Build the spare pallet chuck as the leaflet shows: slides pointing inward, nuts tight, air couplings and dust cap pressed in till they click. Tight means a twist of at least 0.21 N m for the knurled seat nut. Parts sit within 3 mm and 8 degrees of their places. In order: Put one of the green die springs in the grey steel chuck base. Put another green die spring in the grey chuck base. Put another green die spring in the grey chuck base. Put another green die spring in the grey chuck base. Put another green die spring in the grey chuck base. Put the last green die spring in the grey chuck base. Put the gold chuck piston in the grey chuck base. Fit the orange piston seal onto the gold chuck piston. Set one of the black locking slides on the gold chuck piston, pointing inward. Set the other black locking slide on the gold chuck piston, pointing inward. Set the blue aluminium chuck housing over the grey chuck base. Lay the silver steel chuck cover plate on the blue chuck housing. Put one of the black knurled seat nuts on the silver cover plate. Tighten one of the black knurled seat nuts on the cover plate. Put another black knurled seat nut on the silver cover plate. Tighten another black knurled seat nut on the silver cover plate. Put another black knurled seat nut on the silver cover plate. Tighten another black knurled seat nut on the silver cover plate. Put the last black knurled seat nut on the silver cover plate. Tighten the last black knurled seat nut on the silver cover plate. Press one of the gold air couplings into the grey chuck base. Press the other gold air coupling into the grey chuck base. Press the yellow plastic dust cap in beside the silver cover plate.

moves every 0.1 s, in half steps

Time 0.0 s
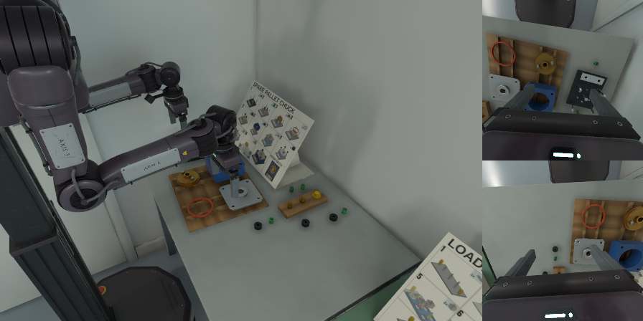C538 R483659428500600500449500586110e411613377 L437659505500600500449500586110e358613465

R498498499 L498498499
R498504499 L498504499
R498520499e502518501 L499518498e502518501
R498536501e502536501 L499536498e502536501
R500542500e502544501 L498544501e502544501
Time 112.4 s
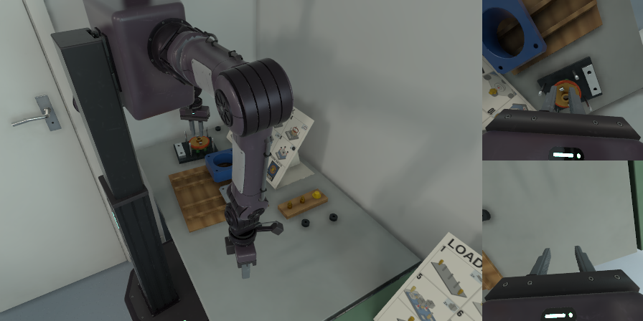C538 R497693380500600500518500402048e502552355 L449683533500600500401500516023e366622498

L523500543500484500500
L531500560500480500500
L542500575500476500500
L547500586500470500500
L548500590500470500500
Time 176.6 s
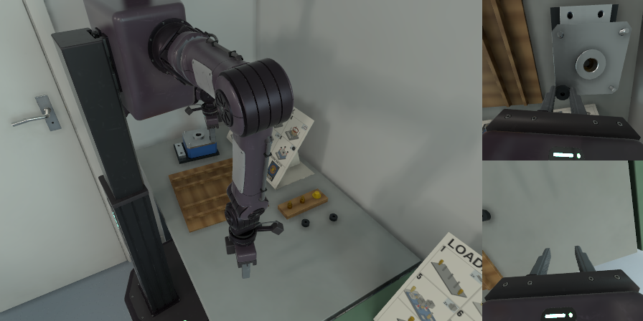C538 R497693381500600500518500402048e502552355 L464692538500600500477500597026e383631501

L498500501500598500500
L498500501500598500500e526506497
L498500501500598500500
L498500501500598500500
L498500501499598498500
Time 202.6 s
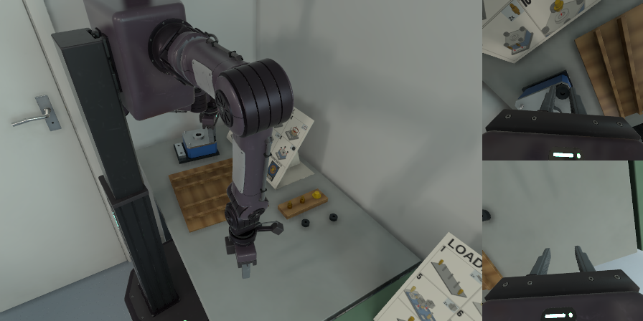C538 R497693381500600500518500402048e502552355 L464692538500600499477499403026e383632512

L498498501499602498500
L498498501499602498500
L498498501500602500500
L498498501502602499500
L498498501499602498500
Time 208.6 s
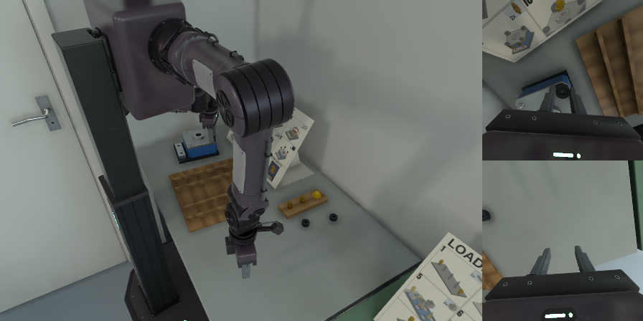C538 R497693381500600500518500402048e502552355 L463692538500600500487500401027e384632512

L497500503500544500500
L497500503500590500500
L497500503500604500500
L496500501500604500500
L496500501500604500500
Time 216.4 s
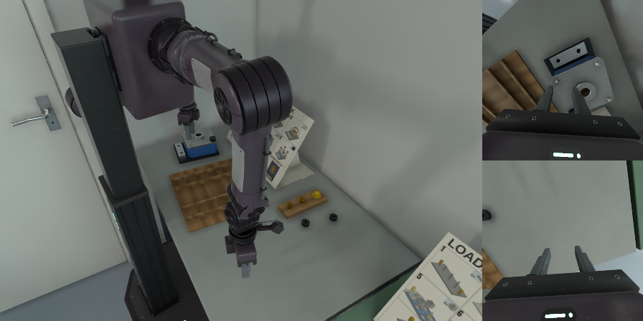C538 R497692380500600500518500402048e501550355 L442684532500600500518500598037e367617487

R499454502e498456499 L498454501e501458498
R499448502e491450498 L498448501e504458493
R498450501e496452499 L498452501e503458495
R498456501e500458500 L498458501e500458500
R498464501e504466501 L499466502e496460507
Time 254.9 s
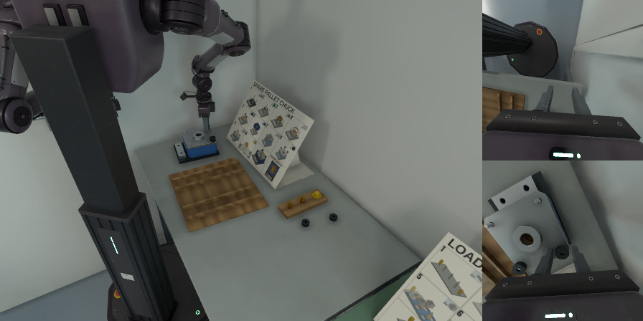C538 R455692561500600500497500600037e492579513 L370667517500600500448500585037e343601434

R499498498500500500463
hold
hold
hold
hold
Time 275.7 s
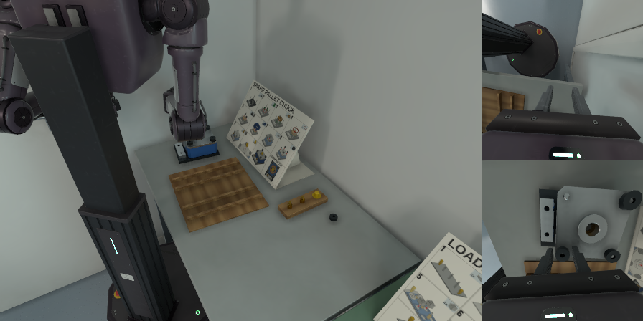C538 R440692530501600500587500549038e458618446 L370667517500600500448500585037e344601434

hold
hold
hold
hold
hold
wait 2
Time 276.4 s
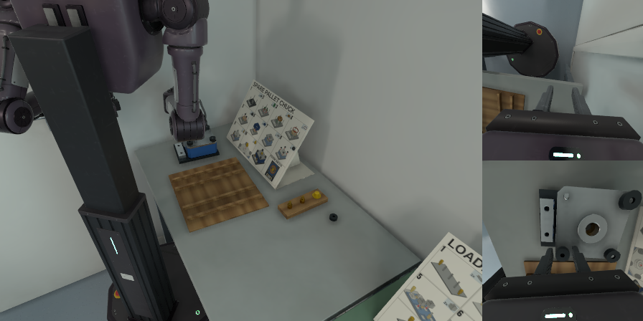C538 R440692529500600500587500549038e458618446 L370667517500600500448500585037e344601434

R500498500500486500500
R501498502500464500500
R501498502500434500500
R499500498501408502500
R501500498499398502500
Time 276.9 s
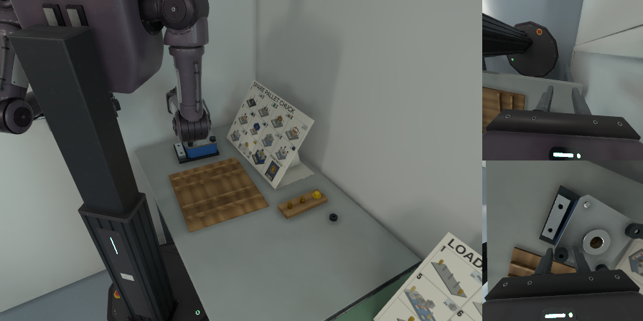C538 R440692530500600500555500584038e462618446 L370667517500600500448500585037e344601434

R501500498498396501500
R499498498500396500500
R501500498500396500500
R501498498501396502500
R501498498501396502500
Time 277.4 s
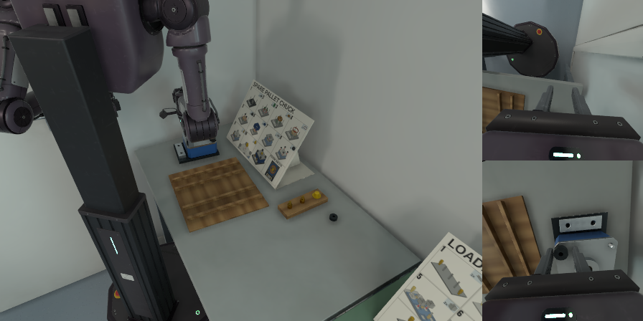C538 R440692530500600500458500591038e467618446 L370667517500600500448500585037e344601434

R499500498500396500500e521500517
R500500500500396500500
R500500500498396501500
R499500498498396501500
R499500498500396500500
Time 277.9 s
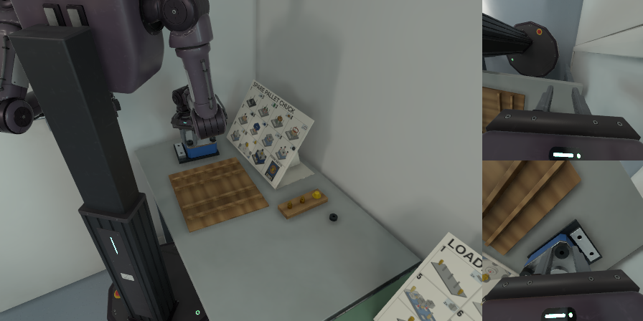C538 R440692530501600500402501522038e473618451 L370667517500600500448500585037e344601434

R499498498501396502500e526496532
R501498498498396501500
R501500498498396501500
R499500498500396500500
R499498498500396500500
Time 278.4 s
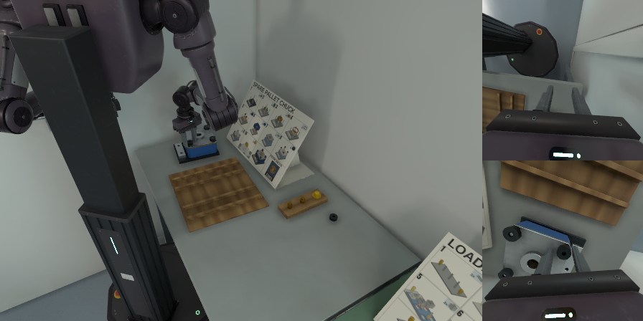C538 R440692530500600500430500428038e482616461 L370667517500600500448500585037e344601434

R500498500500396500500
R500500500498396501500
R499500498498396501500
R501498498500396500500
R501498498500396500500
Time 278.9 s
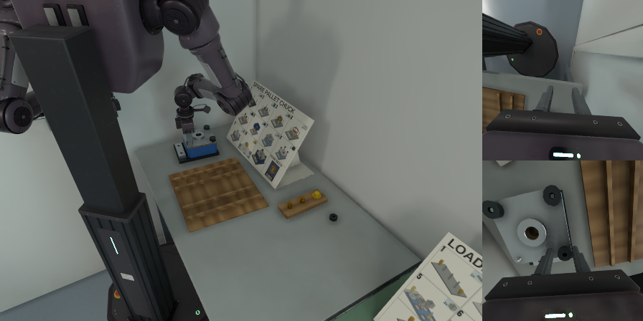C538 R440692530500600500534500406038e492610474 L370667517500600500448500585037e344601434

R499498498500396500500
R499498498500396500500
R499498498498394501500
R499500498498394501500
R500500500500396500500
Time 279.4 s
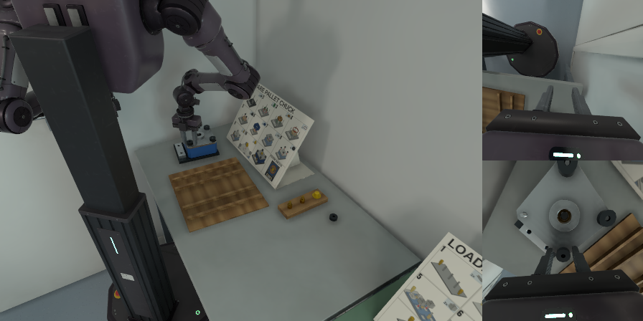C538 R440692530500600500598500479038e497602485 L370667517500600500448500585037e343601434

R499498498501396502500
R499498498501396502500
R499498498500396500500
R498498499500394500500e502478529
R498498499500394500500
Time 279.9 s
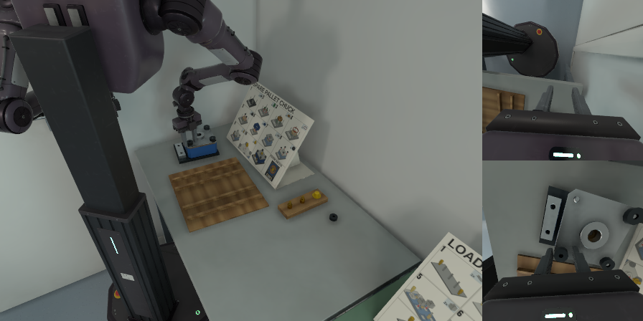C538 R440692530500600500569500572038e500595494 L370667517500600500448500585037e343601434

R499498498500396500500
R500498500500396500500
R499498498500402500500
R499498498500440500500
R501500498
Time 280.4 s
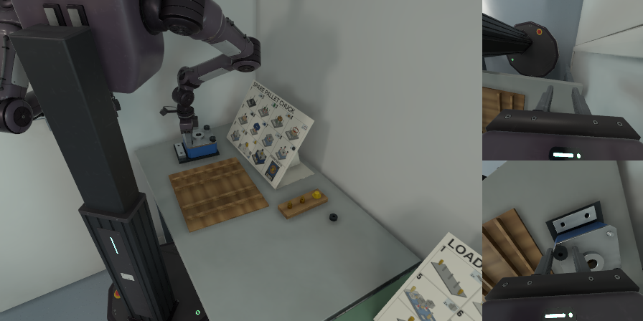C538 R440692530500600500492500600038e500588501 L370667517500600500448500585037e343601434

R499500498500498500500
R499500498500500500463
R499498498
hold
hold
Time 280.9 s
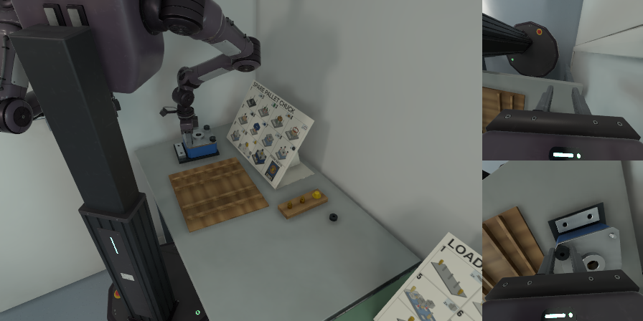C538 R440692529500600499488501599029e500588501 L370667517500600500448500585037e343601434

hold
hold
hold
hold
R500498506502544499500
R500498506502588499500
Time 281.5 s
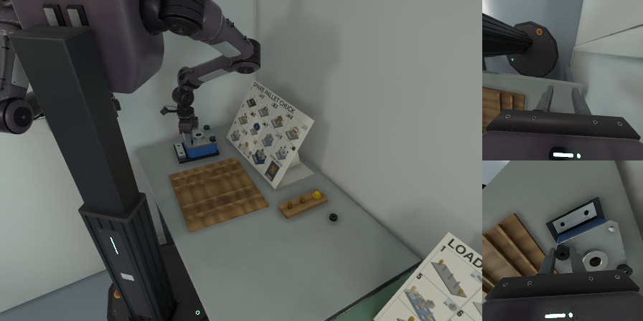C538 R440692529500600499511501599027e500589500 L370667517500600500448500585037e344601434

R500498506502604499500
R500498506502606499500
R500498506502604499500
R500498506502604499500
R500498506502604499500e492530465
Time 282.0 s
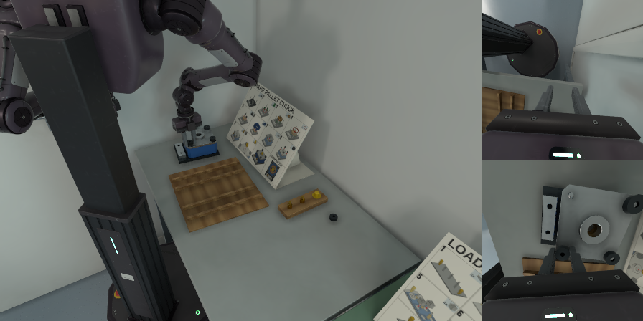C538 R440692529500600499589501546027e500596492 L370667517500600500448500585037e344601434

R500498506504606499500
R500498506504606499500
R500498506502604499500
R500498506502604499500
R500498506501606498500
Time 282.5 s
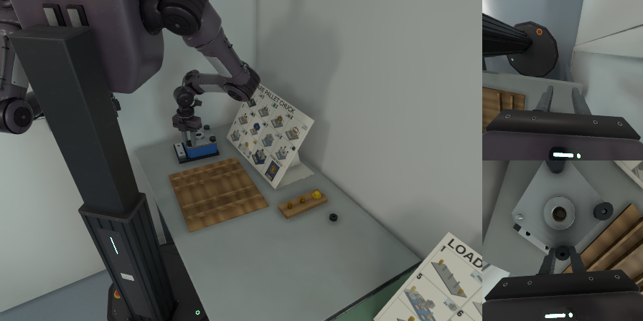C538 R440692529499600499587500451027e497604483 L370667517500600500448500585037e344601434

R500498506501606498500
R500498506502604499500
R500498506502604499500
R502498506501604498500
R502498506501604498500e463526456
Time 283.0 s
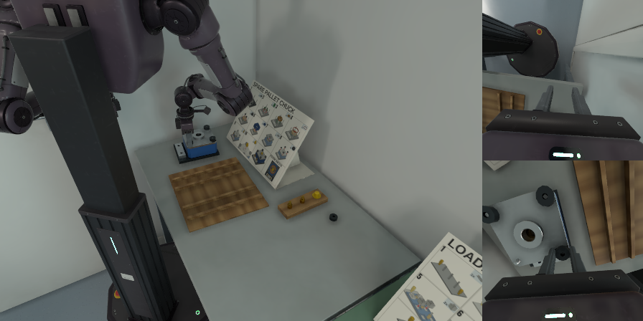C538 R440692529500600499508499400027e491610473 L370667517500600500448500585037e344601434

R500498506502606499500
R500498506502606499500
R500498506502604499500
R500498506502604499500
R500498506502606499500
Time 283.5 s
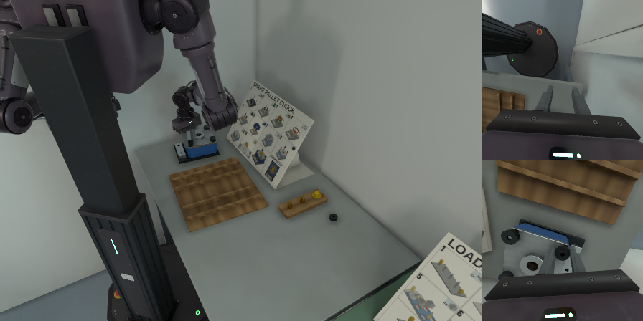C538 R440692529500600499428500431027e480616460 L370667517500600500448500585037e344601434

R500496506502606499500
R500496506502604499500
R499496504502604499500
R499496504502606499500
R499496504502606499500
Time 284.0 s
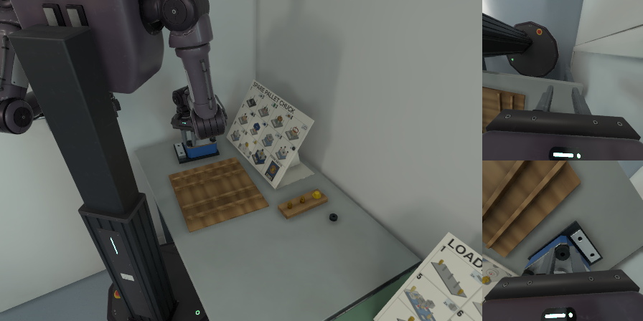C538 R440692529500600499405500533027e472617450 L370667517500600500448500585037e344601434

R499496504502604499500
R499496504502604499500
R499496504502604499500
R499496504502604499500
R499496504502604499500
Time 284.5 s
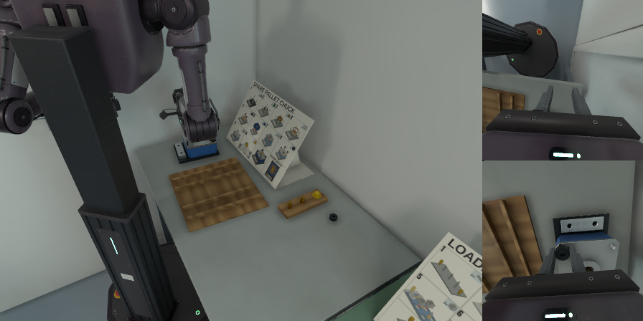C538 R440692529500600500475501597027e467618446 L370667517500600500448500585037e344601434

R499496504502604499500
R500496506502604499500e484502500
R500496506502604501500
R500496506502606501500
R500496506502604499500
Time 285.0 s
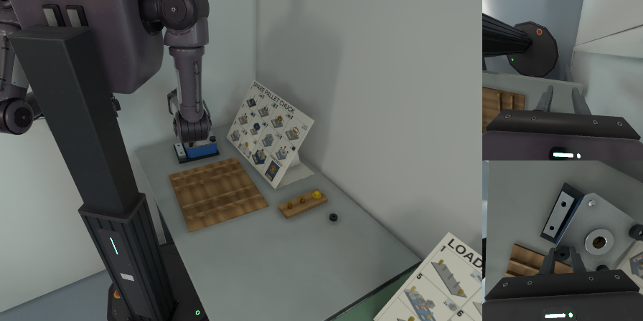C538 R440692529500600499559501580027e461618445 L370667517500600500448500585037e344601434

R500496506502604499500e476498509
R500496506502604499500
R500496506502596499510
R500496506502560499500
R500496506502522499500
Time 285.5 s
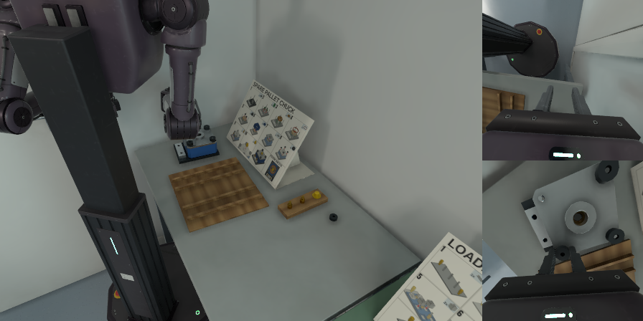C538 R440692529500600499600500508031e454617447 L370667517500600500448500585037e344601434

hold
hold
hold
hold
hold
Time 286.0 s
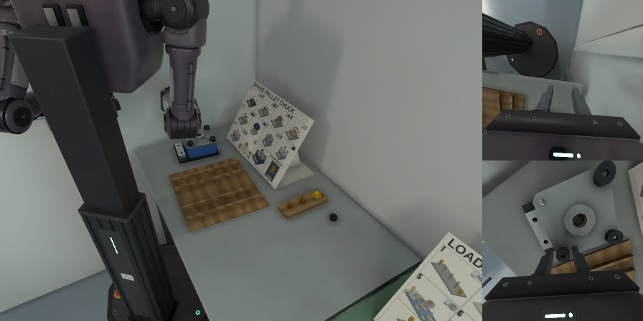C538 R440692530500600500600500508037e454617448 L370667517500600500448500585037e344601434

hold
hold
R499498498500456500500
R499498498500410500500
R501500498500394500500
R501500498501392502500
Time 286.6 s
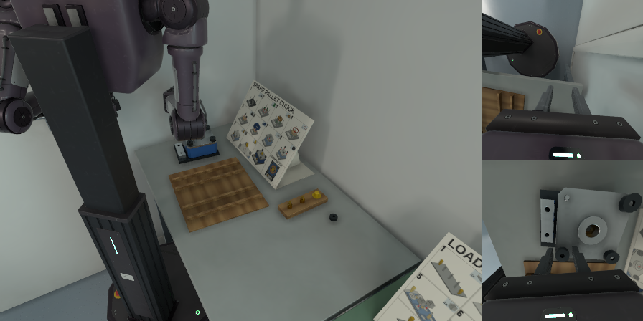C538 R440692530501600500581500559037e459618447 L370667517500600500448500585037e344601434

R501498498501394502500
R501498498501396502500
R499500498500394500500
R499500498500394500500
R500498500501394502500e524500506
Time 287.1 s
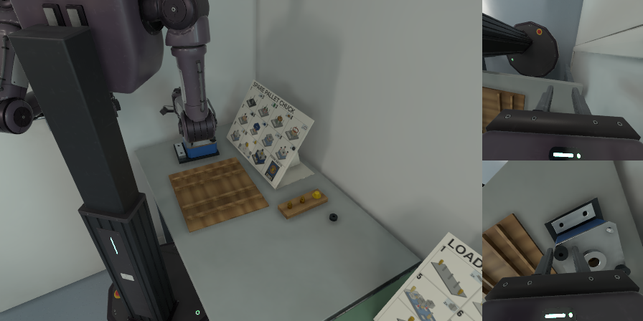C538 R440692530501600500491500600037e466618445 L370667517500600500448500585037e344601434

R502498499501394502500
R502498499500396500500
R499500498498394501500
R499500498498394501500
R499498498500394500500
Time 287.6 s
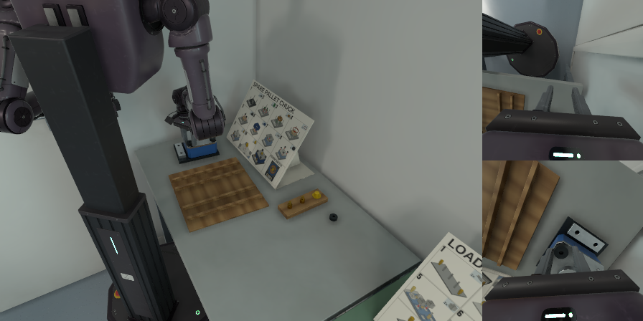C538 R440692530500600500415500552037e472618449 L370667517500600500448500585037e344601434

R499498498500396500500
R499500498498396501500
R499500498498394501500
R502500499500394500500
R500498500501394502500e536490546
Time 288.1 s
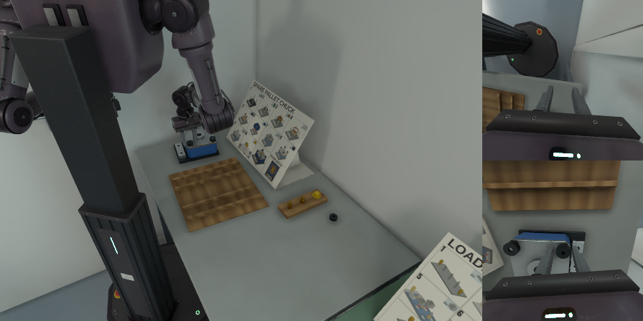C538 R440692530500600500416501445037e479616458 L370667517500600500448500585037e344601434

R501498498498394501500
R499498498498396501500
R499500498500396500500
R499500498500394500500
R499498498500394500500
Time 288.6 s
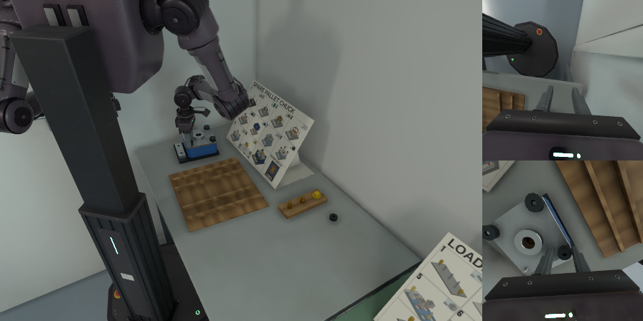C538 R440692530500600500494500400037e489611471 L370667517500600500448500585037e344601434

R499498498500394500500
R501500498498394501500
R502498499498396501500
R500498500500396500500
R498498499500394500500
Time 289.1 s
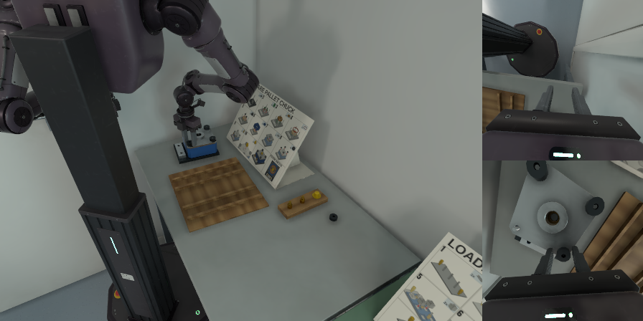C538 R440692530500600500588500452037e497604483 L370667517500600500448500585037e344601434

R499498498500394500500
R499498498500394500500
R499500498500394500500
R499498498499394502500
R499498498498394501500e506476527
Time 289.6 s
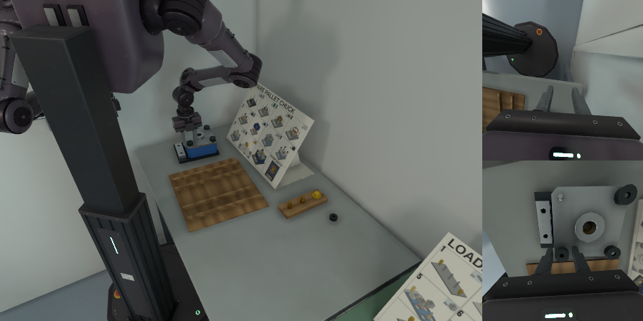C538 R440692530501600500591500541037e500596492 L370667517500600500448500585037e344601434

R499498498500394500500
R498498499500392500500
R500498500500394500500
R499498498500394500500
R499500498500394500500
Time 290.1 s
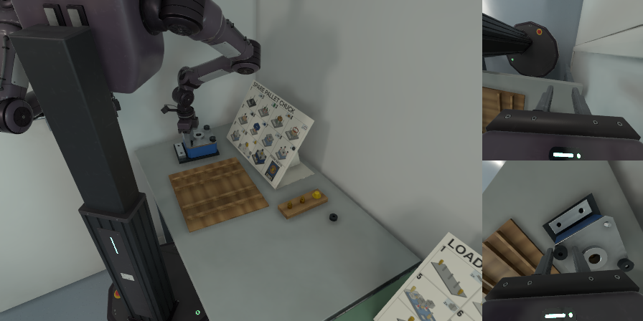C538 R440692530500600500501500600037e500588501 L370667517500600500448500585037e344601434

R499500498498400501500
R499498498498438501500
R502498499500480500500
hold
R501498498500502500463
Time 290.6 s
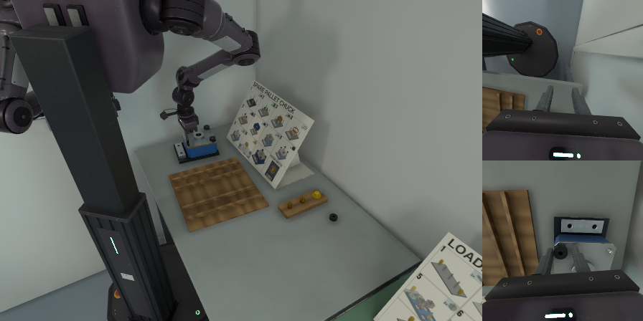C538 R440692530500600500455500589037e499584505 L370667517500600500448500585037e344601434

hold
hold
R499500498
hold
R497498505502500501500
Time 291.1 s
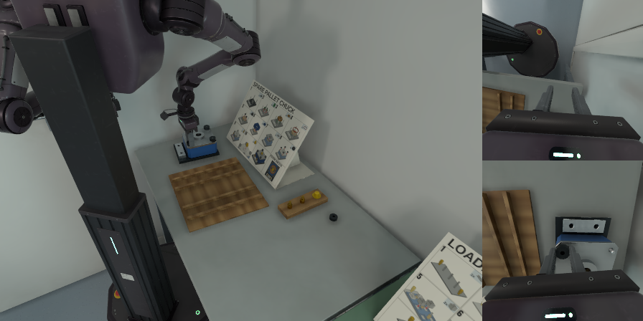C538 R440692529500600499455501589026e499584505 L370667517500600500448500585037e344601434

hold
hold
R497498503502546501500
R497498503502590499500
R497498505502606499500
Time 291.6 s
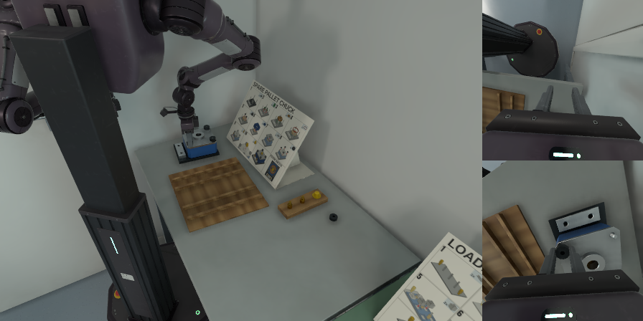C538 R441692529500600499497501600025e500587502 L370667517500600500448500585037e344601434

R495498505502608501500
R496498507502608499500e498534465
R496498507502606499500
R496498507504608499500
R496498509504608499500
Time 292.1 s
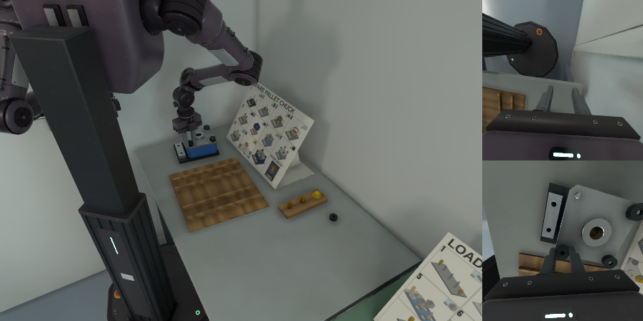C538 R440692528500600499583501556025e500595493 L370667517500600500448500585037e344601434

R498498509504608499500
R499498511504608499500
R499498511504608499500
R501498510503608497500
R501498510501608498500
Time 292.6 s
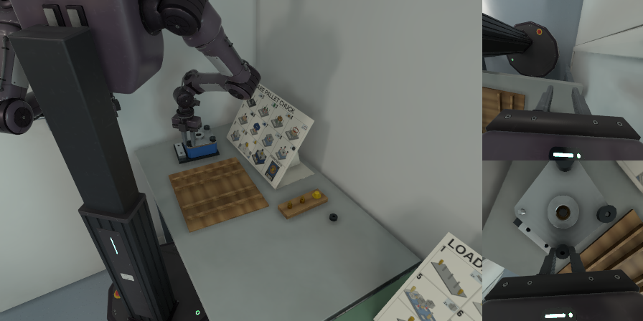C538 R440692528499600499591500459025e498603484 L370667517500600500448500585037e344601434

R501498510501608498500
R503498510501608498500e475528463
R503498510501608498500e472528460
R505498509501608498500
R504498507501608498500
